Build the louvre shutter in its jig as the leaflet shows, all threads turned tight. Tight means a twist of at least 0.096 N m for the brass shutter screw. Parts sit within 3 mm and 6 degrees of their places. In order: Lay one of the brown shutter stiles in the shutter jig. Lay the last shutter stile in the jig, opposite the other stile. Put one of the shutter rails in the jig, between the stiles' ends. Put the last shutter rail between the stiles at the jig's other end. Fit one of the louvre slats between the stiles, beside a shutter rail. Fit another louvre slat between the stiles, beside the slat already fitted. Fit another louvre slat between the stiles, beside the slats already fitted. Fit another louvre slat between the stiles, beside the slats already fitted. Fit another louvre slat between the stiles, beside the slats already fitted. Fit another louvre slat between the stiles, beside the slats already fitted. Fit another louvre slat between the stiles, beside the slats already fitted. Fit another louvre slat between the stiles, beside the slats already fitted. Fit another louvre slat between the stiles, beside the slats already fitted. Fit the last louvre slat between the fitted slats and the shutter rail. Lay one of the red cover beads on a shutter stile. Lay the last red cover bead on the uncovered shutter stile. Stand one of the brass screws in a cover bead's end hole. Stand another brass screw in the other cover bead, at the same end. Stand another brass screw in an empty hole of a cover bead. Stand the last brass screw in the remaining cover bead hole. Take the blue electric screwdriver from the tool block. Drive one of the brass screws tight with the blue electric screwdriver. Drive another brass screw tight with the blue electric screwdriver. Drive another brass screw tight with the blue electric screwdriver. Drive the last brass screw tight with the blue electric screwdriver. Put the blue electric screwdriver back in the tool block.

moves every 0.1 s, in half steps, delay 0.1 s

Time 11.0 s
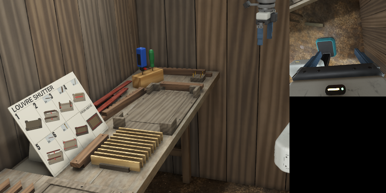C522 R618615664500600500555500583110e637526578

hold
B500500497
B500500489
B500500476
B500500461
R503500500 B500500446
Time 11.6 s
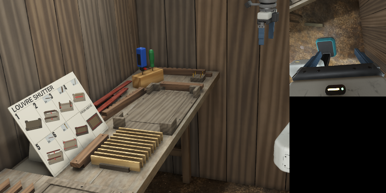C522 R620615664500600500556500583110e637526578

B500500432
R503500500 B500499419
B501499408
R501500501 B500499399
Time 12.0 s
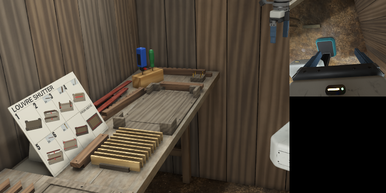C522 R635614667500600500566500575110e641526579

B500498391
B501497385
R501500501500502500500 B501497383
B500498383
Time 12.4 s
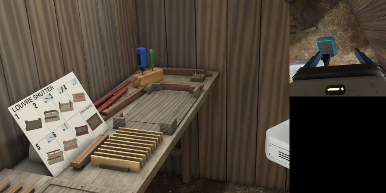C522 R663615668500600500582500557110e647526581

R500498497 B500497384
B501494391
B499495399
B497497408
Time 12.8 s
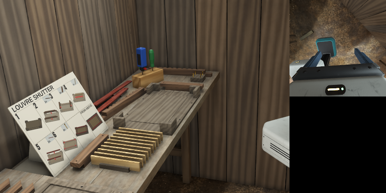C522 R688614665500600500592500538110e655526583

B499493422
R503504509 B499492435
R500504506 B498494448
R492494491 B499493460
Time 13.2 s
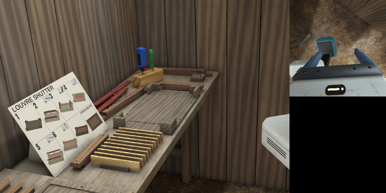C522 R709615655499600500598501520110e660526581

R499500501500498500500 B500492476
B501492488
R496498498 B506492496
B512492505
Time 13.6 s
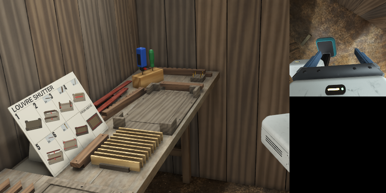C522 R713615653499600500599501516110e662526581

B517493515
B522494525
R497498500 B527494533
B533495542
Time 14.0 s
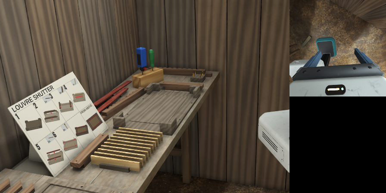C522 R713614660500600500599500514110e662526588

B538497552
R497502503 B542498559
B545499563
B549501565
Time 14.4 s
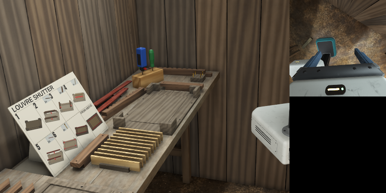C522 R706615680500600500598500519110e658526604

R499500501 B552503566
B554504567
B556505566
B557507562
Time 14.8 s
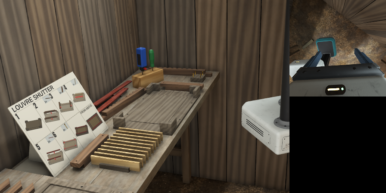C522 R690615706500600500596500529110e650526625

B557508560
B556509555
B555510549
B554510542
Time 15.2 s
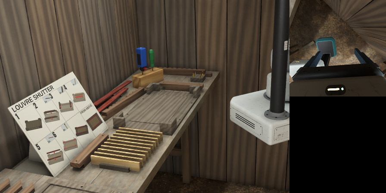C522 R671615730500600500592500539110e639526648

B551510535
B548510526
B544510518
B540510511
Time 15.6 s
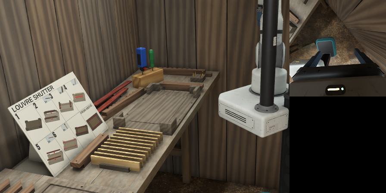C522 R647615753500600500586500550110e626526668

R504500499 B536510509
B531510506
R501498499 B525510504
B519511500
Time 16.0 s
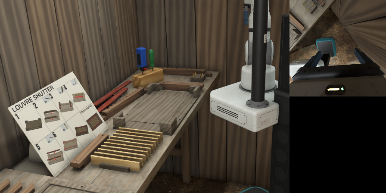C522 R632615769500600500583500556110e616526681

B514511496
B509511492
hold
R501500499
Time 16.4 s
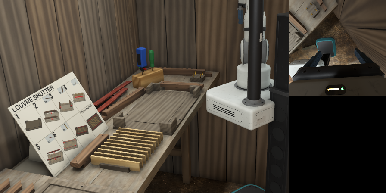C522 R627615773500600500582500557110e612526686

hold
hold
hold
R480520511500494500460 B500500500
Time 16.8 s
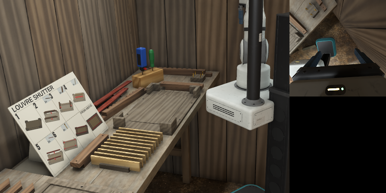C522 R627615773500600500583500556110e612526687

R460540524500490500460
R440558538500486500460
R432564542500484500460
R430568542500482500460
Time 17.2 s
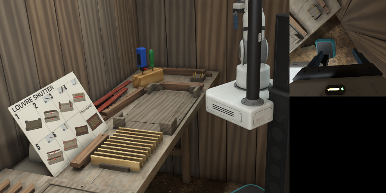C522 R620622778500600500579500561097e611527692

R428570544500482500460
R428570546500482500468
R428568544501482501500
R430568542501482501500
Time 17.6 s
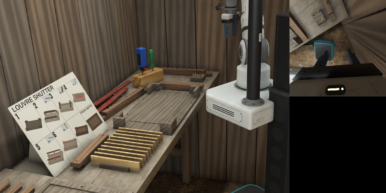C522 R604638788500600499569500572056e607532706

R430568542501482501500
R430568545501482501500
R430568545500482500500
R428568544500482500500
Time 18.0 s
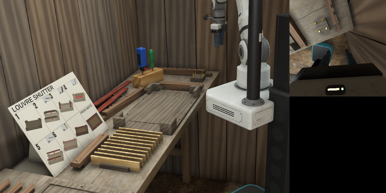C522 R591650795500600500561500579047e601539719

R428568544501482501500
R430568542501482501500
R431568544501482501500
R428568544500482500500
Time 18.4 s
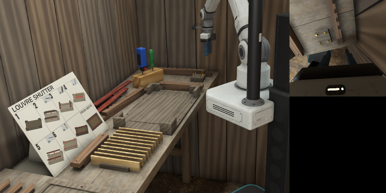C522 R574666805500600499548501587047e593550732

R432566542500482500500
R443556535501486501500
R458542526501490501500
R477520514501494501500
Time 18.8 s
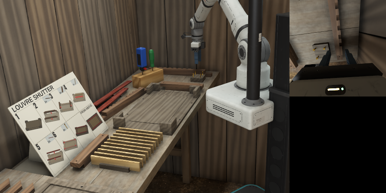C522 R561679813500600499539501592047e585563742

hold
hold
hold
R474506511
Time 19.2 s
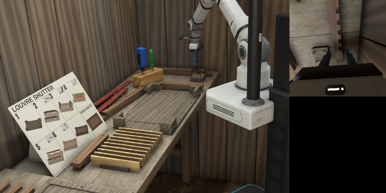C522 R559680814500600500537500593047e583566743

R444512523
R420518532
R411520537
R409520537
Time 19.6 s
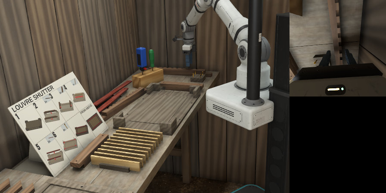C522 R548683819500600499537501593047e578572746

R411524535
R436532525
R463540516
R484544507
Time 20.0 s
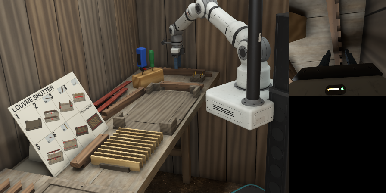C522 R532689825500600499537501593047e569587750

R496542501
R500526500
hold
hold
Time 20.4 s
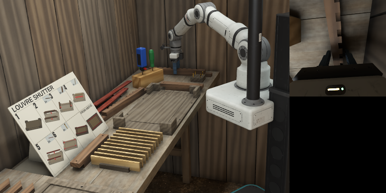C522 R531696826500600500537501593047e567594752

R501500499500500500472
hold
hold
hold
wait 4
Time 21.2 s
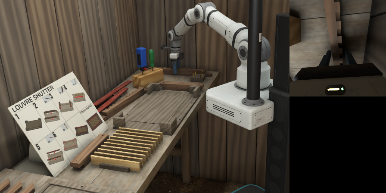C522 R531696826500600500537501593042e567594752

hold
hold
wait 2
R500472500
R500444497
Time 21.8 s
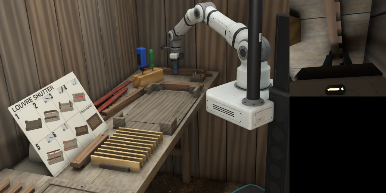C522 R531696826500600500537500593030e567594752

R503420483500504500500
R508418459500510500500
R513430432500518500500
R516444410500524500500
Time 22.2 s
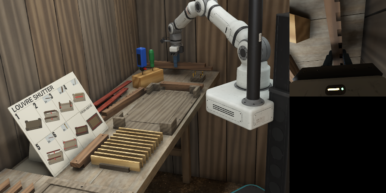C522 R531683822500600500540500592030e568582748

R517456396500528500500
R515460391499528499500
R515464391499528499500
R511464393499530499500
